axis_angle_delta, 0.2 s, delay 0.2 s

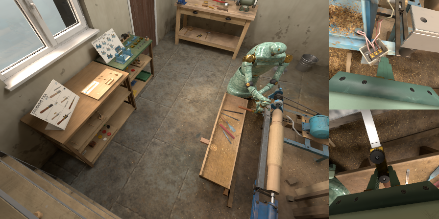R 669 -111 428, -7 -12 -99, 89 -46 0, 24. L 522 78 332, 38 60 -71, 84 -54 -1, 0. Base. Camera 1824 -1341 2059, -60 2 -80, 4 100 0

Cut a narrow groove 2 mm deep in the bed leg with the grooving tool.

right position: 0.2 0.4 0.3; rotation: -0.90 0.44 -0.05 0.6; gripper: 0.0
left position: -0.4 -0.6 1.3; rotation: -0.98 0.20 0.08 0.7
base: 0.0 0.0 0.0
